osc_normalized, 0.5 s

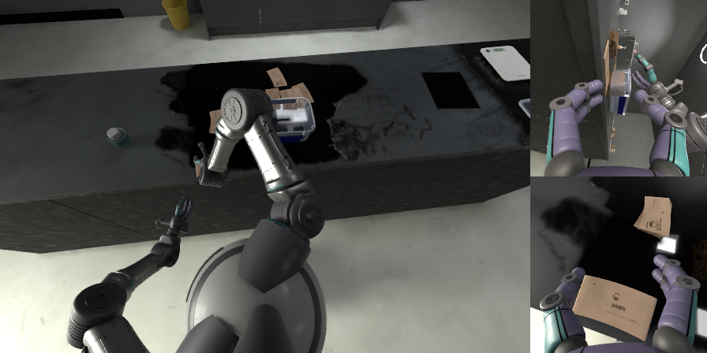R 387 -273 74, 68 -47 -57, -52 -85 9, 65, tips 0 -39 96, 8 38 97, -8 38 97. L 353 -110 31, 34 -94 -3, 1 -3 100, 30, tips 0 21 96, 8 -20 97, -8 -20 97. Camera 13 -51 715, 23 -36 -91, -85 -53 0

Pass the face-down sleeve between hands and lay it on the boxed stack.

[-0.002, 0.005, -0.040, 0.000, 0.000, 0.000, -0.58, 0.000, 0.000, 0.000, 0.000, 0.000, 0.000, 0.000, 0.000, 0.000, 0.000, 0.001, -0.040, 0.000, 0.000, 0.000, 0.28, 0.000, 0.000, 0.000, 0.000, 0.000, 0.000, 0.000, 0.000, 0.000]
